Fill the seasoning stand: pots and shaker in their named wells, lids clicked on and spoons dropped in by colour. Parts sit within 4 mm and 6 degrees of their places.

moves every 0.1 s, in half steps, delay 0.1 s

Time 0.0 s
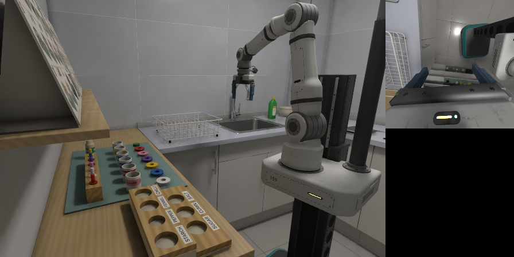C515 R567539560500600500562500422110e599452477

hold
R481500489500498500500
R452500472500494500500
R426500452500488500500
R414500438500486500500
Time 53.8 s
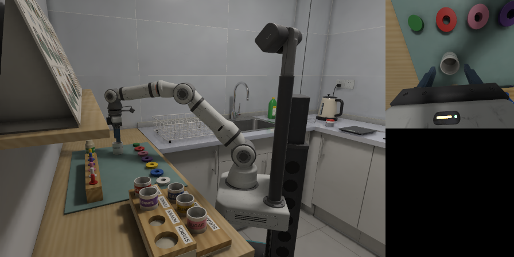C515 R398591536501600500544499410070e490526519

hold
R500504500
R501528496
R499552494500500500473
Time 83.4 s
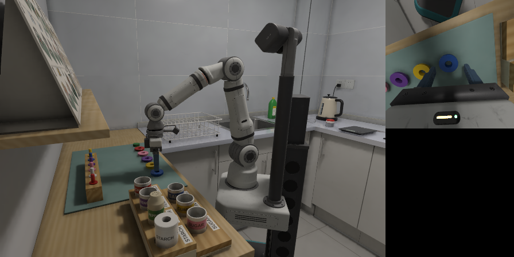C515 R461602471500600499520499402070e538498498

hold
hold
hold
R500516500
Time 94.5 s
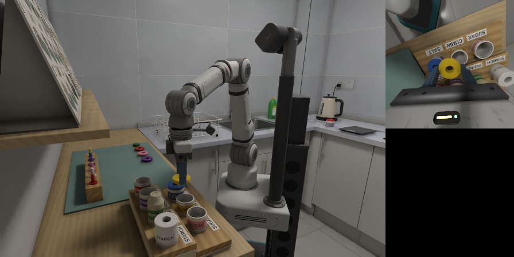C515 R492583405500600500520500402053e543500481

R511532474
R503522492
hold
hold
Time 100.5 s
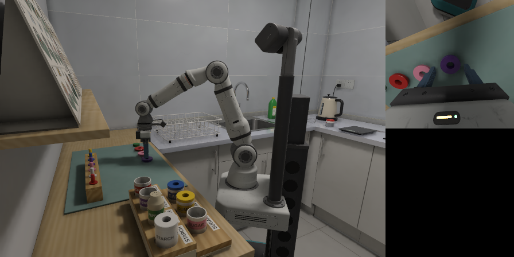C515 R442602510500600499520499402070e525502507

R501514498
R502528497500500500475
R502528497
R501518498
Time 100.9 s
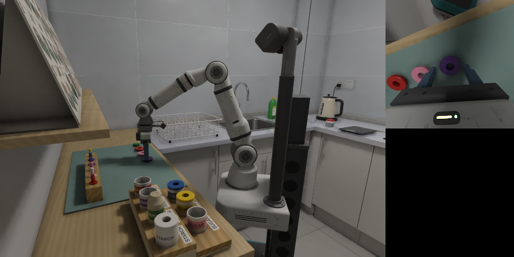C515 R443606509500600500520500402070e524502507

R503508499
hold
R500500500
hold
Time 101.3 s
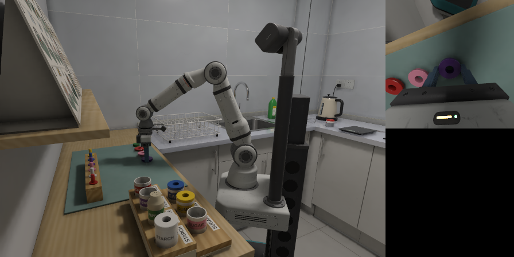C515 R443607509500600500520500402053e524502507

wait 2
R501482491
R504462476500500500490
R512450447
R519454423
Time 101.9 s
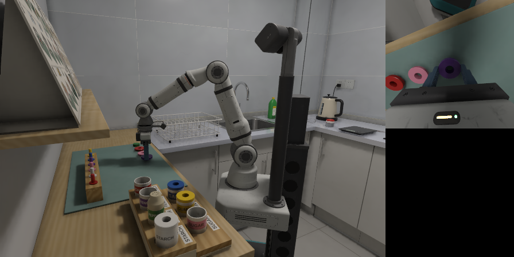C515 R443602506500600500520500402053e526502507

R521458405
R523462397
R522466394
R522470394
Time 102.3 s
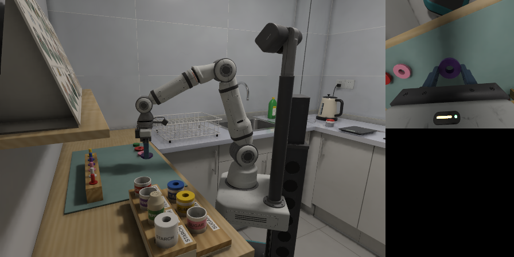C515 R449593483500600500520500402053e533499501

R524472395
R525474393
R523472392
R523474392
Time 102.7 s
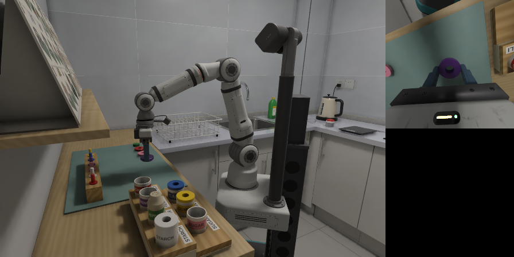C515 R454587461500600500520500402053e535499495

R522472394
R524472395
R524474395
R523474392
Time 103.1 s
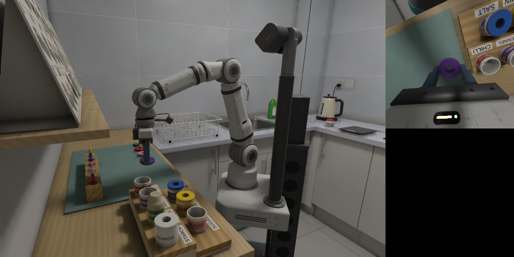C515 R458582439500600500520500402053e534500489

R523474392
R523476392
R523480392
R524486395
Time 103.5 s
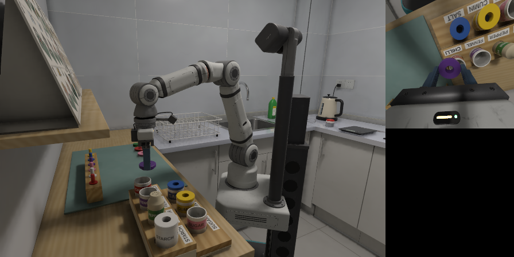C515 R463577419500600500520500402053e532503482

R521500403
R517514415
R512528443
R508532471
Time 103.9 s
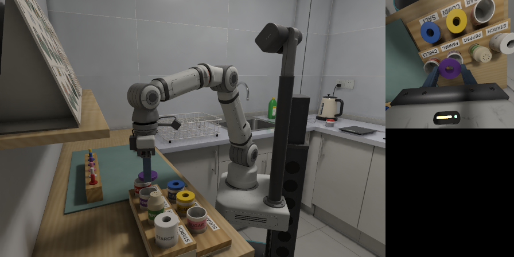C515 R467579399500600500520500402053e528508469

R502520489
hold
R500500500
hold
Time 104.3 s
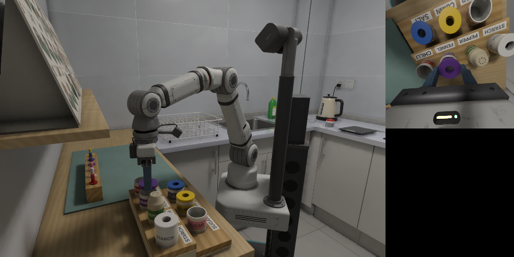C515 R468582398500600500520500402053e528509468

hold
hold
R499510502
R498520503
R498522503
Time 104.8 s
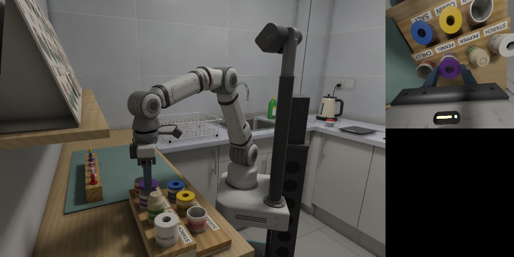C515 R467584398500600500520500402053e527509468

R500516500
R500514500
R500518500
R500520500
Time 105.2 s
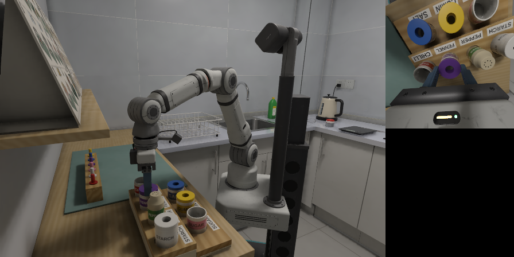C515 R467587398500600500520500402053e527509467

R500526500
R500528500
R500524500
R500512500
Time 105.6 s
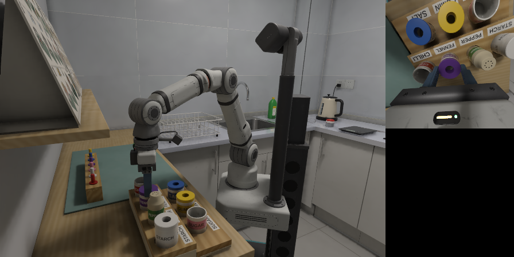C515 R467587398499600499520499402053e527509467

R500498500
R502488501
R502480501
R502482501
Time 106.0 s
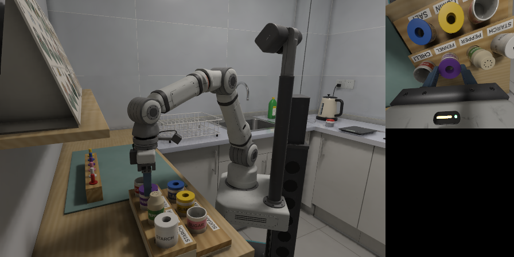C515 R467585398500600500520500402053e527509468

R500492500
hold
hold
R500506500
R500514500500500500511
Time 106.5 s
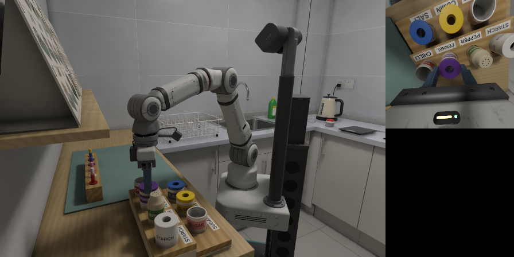C515 R467584398500600500520500402053e527509468

R500514500
R500508500
hold
hold
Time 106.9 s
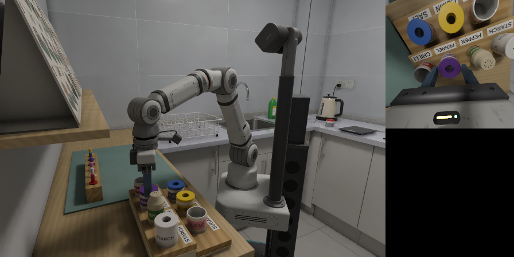C515 R467587398500600500520500402064e527509467

hold
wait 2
R499478504
R497456512
R491452538
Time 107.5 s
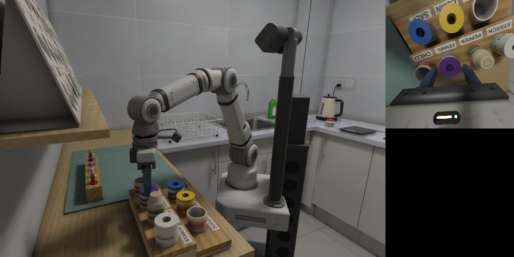C515 R467583399500600500520500402064e528509468

R485464565500500500506
R477484591
R472498607
R471512613
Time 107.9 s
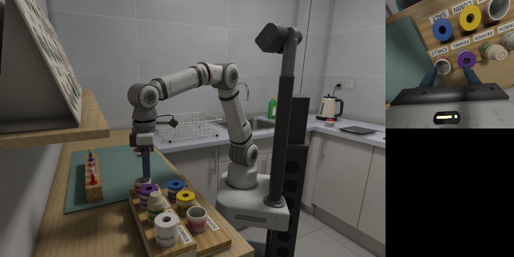C515 R463578416500600500520500402070e530504478

R471518613
R472522612
R472524612
R472524612
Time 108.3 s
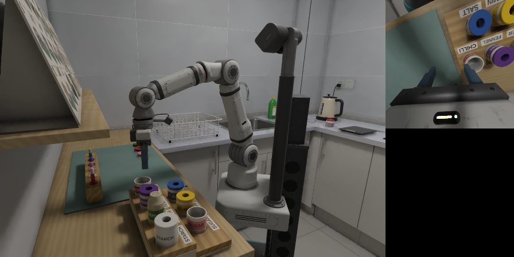C515 R456583440500600499520499402070e533501488

R472524612
R471524613
R471522613
R472522612
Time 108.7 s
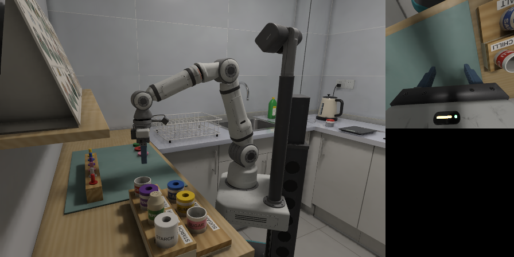C515 R450588463500600499520499402070e533500495

R472524612
R472524612
R472524612
R472524612
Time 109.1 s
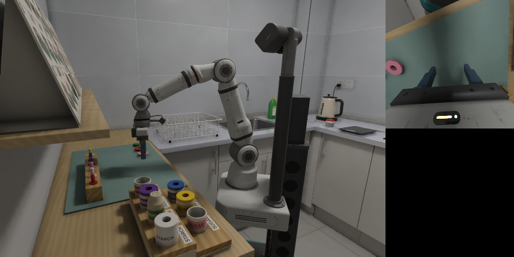C515 R445592484500600499520499402070e531500500

R471524613
R471524613
R470524611
R471524609
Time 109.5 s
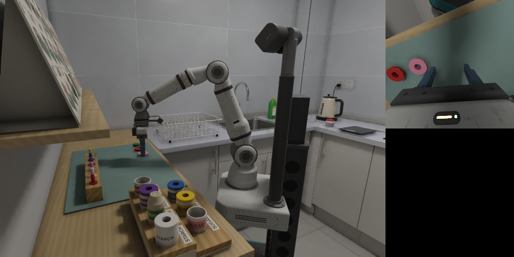C515 R438598510500600499520499402070e524502507

R472522604
R478518585
R485512557
R494506527
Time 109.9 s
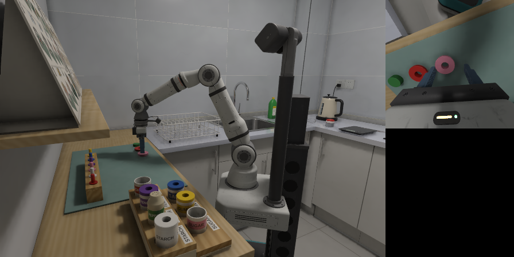C515 R434602528500600499520499402070e517505514

hold
hold
hold
R500498500
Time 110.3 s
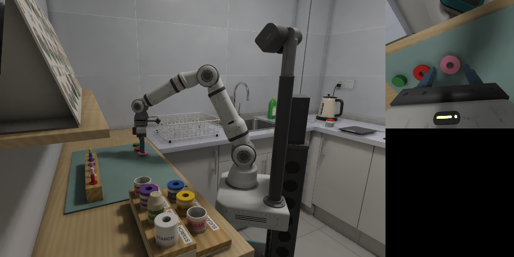C515 R433602529500600500520500402070e517506514

hold
hold
R500498500
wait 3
R501518498
R502532497500500500475
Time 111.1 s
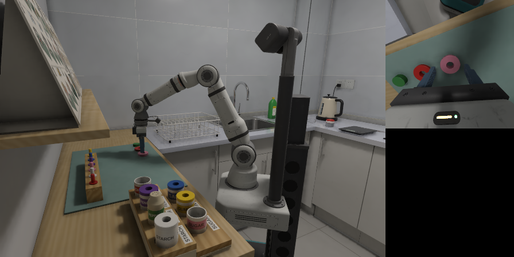C515 R433603529500600500520500402070e517506514

R502532497
R501520498
hold
hold
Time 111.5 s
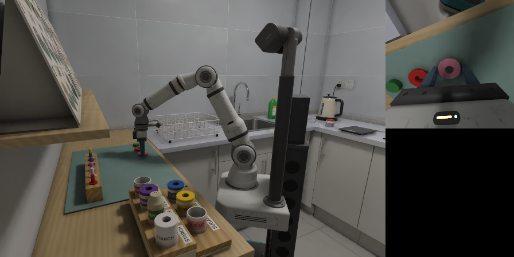C515 R434608528500600500520500402054e515507514

hold
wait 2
R503478495
R507456486
R518444459
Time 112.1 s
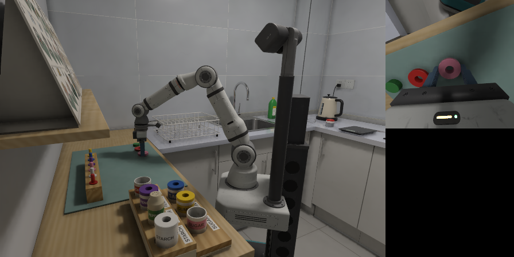C515 R434605528500600500520500402053e517505513

R531448434
R540456413
R546466405
R546476401
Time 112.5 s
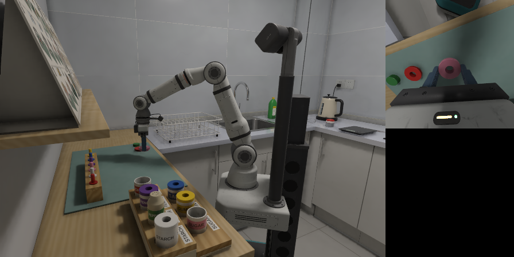C515 R439596516500600500520500402053e525502509

R547482399
R549486397
R549486397
R547486399
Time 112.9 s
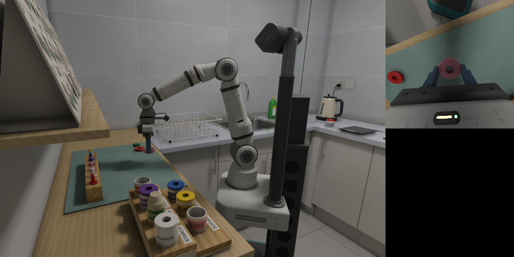C515 R449592495500600500520500402053e536498504

R547488399
R547488399
R547488399
R547486399
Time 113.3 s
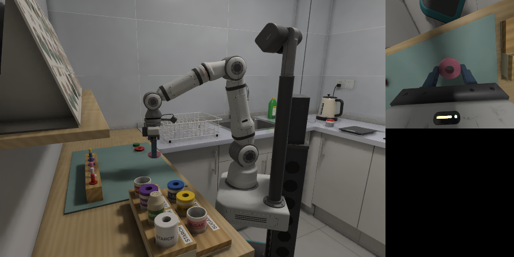C515 R459589474500600500520500402053e542497500

R547486396
R547488396
R546488398
R547488399
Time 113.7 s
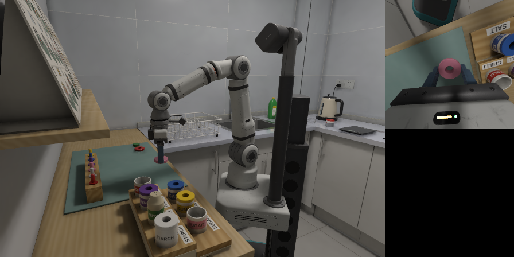C515 R471586450500600500520501402053e546497496

R546488398
R547488396
R547486396
R547488399
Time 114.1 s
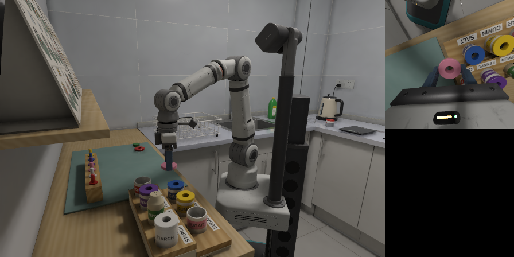C515 R481583429500600500520501402053e545498490

R547488399
R546490398
R546490398
R547494399
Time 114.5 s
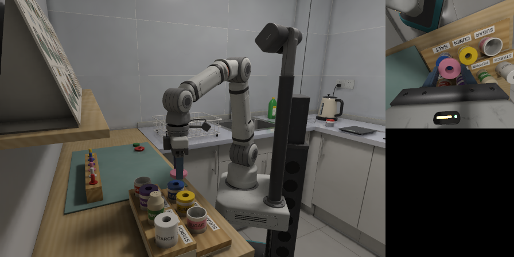C515 R491581408500600500520501402053e543500480

R547500399
R543514406
R537528418
R525536447
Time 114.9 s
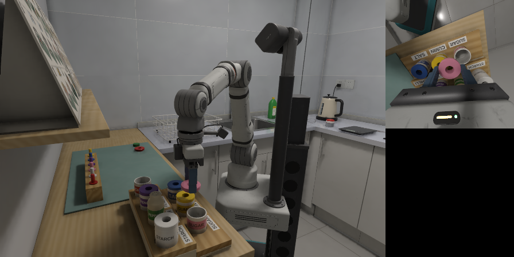C515 R500582388500600501520501402053e542505468

R514534473
R504522491
hold
hold
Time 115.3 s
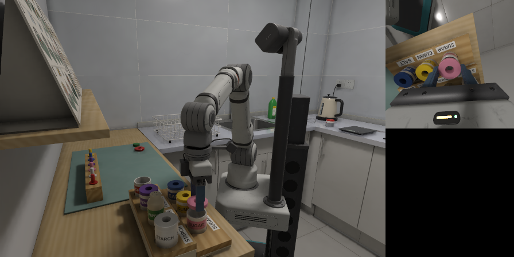C515 R503588383500600500520500402053e541506465

hold
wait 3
R499500502
hold
hold
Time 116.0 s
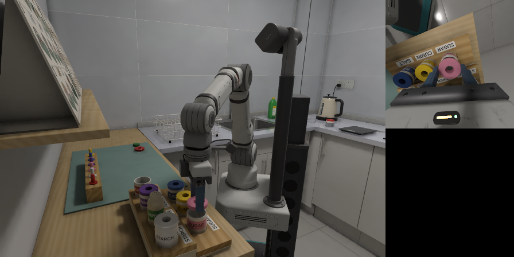C515 R503588383500600500520500402053e541506465

hold
R500512500
R500522500
R500524500
R500518500
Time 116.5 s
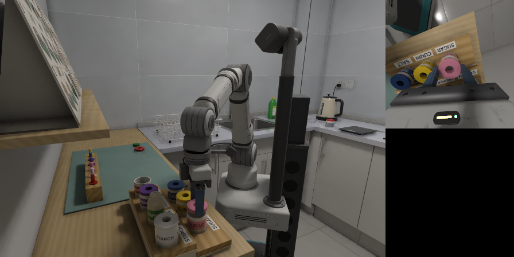C515 R503591383500600500520500402053e541507464

R500514500
R500516500
R500520500
R500526500
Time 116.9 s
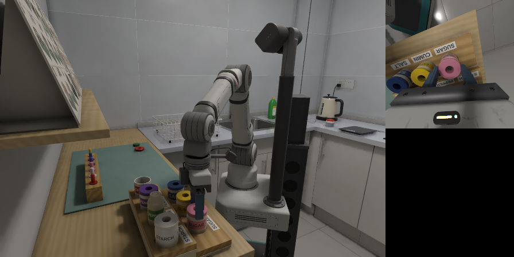C515 R503594383499600499520499402053e541507463

R500528500
R502524501
R502512501
R502498501
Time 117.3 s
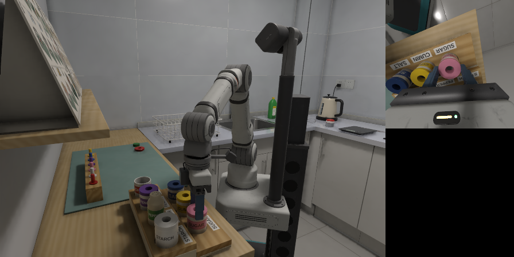C515 R503594383499600499520499402053e541507463

R502486501
R502478501
R500482500
hold
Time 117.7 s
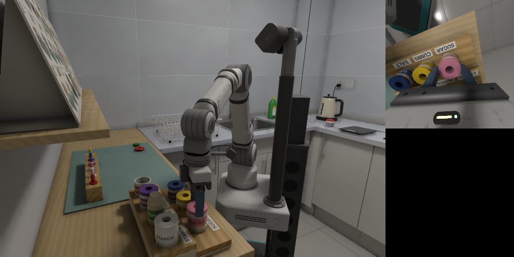C515 R503591383500600500520500402053e541507464

hold
hold
R500508500
R500518500500500500511
R500516500
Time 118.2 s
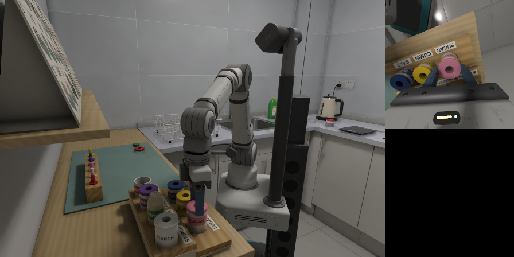C515 R503592383500600500520500402053e541507464

R500508500
hold
hold
hold
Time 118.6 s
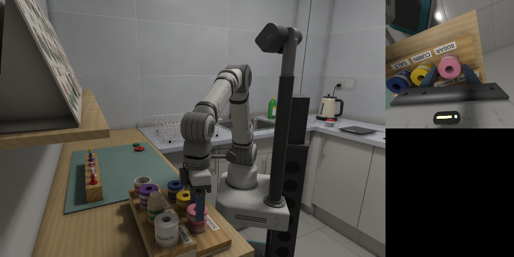C515 R503594383500600500520500402064e540507463

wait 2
R501476503
R496454509
R486446531
R472456558500500500506
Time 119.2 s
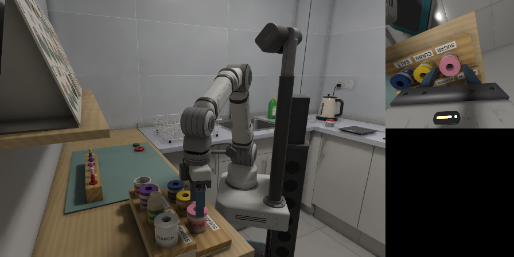C515 R502588384500600500520500402064e541505467

R461472585
R454484599
R450498604
R449504606
